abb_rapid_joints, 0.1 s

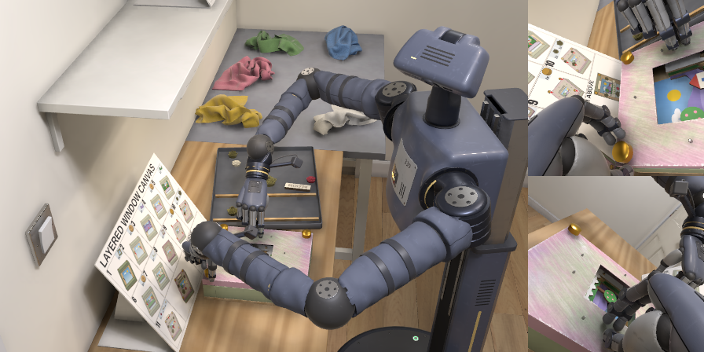R joints 70 58 -87 115 100 -33 -34, 453 -97 85, 8 25 -96, 24 93 26, 3, tips 15 38 123, 24 56 125, 6 56 126, -10 40 66, -21 39 60. L joints 77 28 -83 78 99 -57 -36, 585 36 88, 0 0 -100, -19 98 0, 31, tips 15 -24 124, 24 -70 125, 6 -70 125, -10 -41 61, -21 -40 56. Torso joints 659. Base. Camera 554 1149 1165, -8 -81 -59, -99 11 -2
T_ROB_R: MoveAbsJ [70.1,58.4,-87.2,115.0,100.4,-33.3,-33.6], vmax, fine, tool0;
T_ROB_R: g_MoveTo 2.9;
T_ROB_R: Set_thumb [15.1,38.3,123.3];
T_ROB_R: Set_index [23.9,55.9,125.2];
T_ROB_R: Set_middle [6.2,56.5,125.6];
T_ROB_R: Set_ring [-10.0,40.1,65.9];
T_ROB_R: Set_little [-21.5,39.0,59.6];
T_ROB_L: MoveAbsJ [77.0,27.9,-82.7,77.8,99.0,-57.2,-35.8], vmax, fine, tool0;
T_ROB_L: g_MoveTo 30.8;
T_ROB_L: Set_thumb [14.9,-24.0,123.9];
T_ROB_L: Set_index [23.7,-69.7,125.3];
T_ROB_L: Set_middle [6.4,-69.8,125.1];
T_ROB_L: Set_ring [-9.9,-41.2,60.9];
T_ROB_L: Set_little [-21.2,-39.7,55.9];
Set_torso [658.5];
Set_base [0.0,0.0,0.0];

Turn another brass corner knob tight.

T_ROB_R: MoveAbsJ [68.9,58.2,-87.8,114.1,100.6,-33.0,-35.1], vmax, fine, tool0;
T_ROB_R: g_MoveTo 26.3;
T_ROB_R: Set_thumb [15.7,15.5,127.4];
T_ROB_R: Set_index [23.9,56.1,125.2];
T_ROB_R: Set_middle [6.3,56.6,125.7];
T_ROB_R: Set_ring [-10.1,40.1,66.0];
T_ROB_R: Set_little [-21.5,39.3,59.7];
T_ROB_L: MoveAbsJ [79.8,30.3,-88.0,85.2,87.3,-49.8,-10.0], vmax, fine, tool0;
T_ROB_L: g_MoveTo 31.2;
T_ROB_L: Set_thumb [14.2,-24.1,124.0];
T_ROB_L: Set_index [23.7,-69.6,125.3];
T_ROB_L: Set_middle [6.4,-69.9,125.1];
T_ROB_L: Set_ring [-9.9,-41.1,61.9];
T_ROB_L: Set_little [-21.1,-39.2,57.5];
Set_base [-0.1,0.0,0.0];
